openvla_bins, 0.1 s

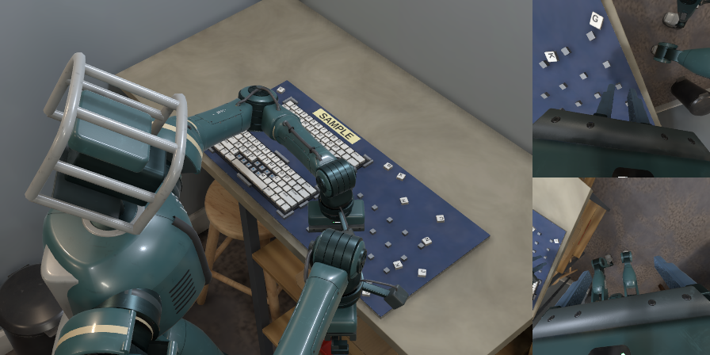R 116 249 1280, 7 69 72, -5 73 -68, 110. L 146 143 1701, 6 68 73, -100 3 6, 24. Base. Camera 1395, -7 -69 -72

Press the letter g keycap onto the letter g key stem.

128 128 128 128 128 128 255 139 143 118 129 134 135 56 128 128 128
